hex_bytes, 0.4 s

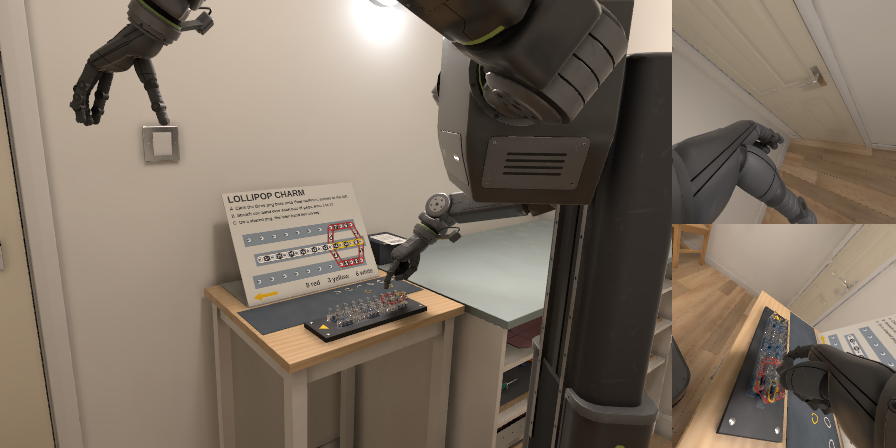R 174 398 1064, 0 100 0, -96 0 -26, 0, tips 28 67 79, 24 93 101, 5 33 57, -8 31 53, -18 31 48. L -281 6 635, 0 100 0, 100 0 -8, 81, tips 13 10 103, 18 -89 104, 3 -89 105, -11 -90 102, -24 -88 86. Base. Camera 466, 0 23 97, 100 -1 0

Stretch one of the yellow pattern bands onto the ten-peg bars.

7857647E58B47F366BFFF8018047F48008008008008008008018017ED800800800800800800800800800000800800800800800800800800800800800800800800800800800800
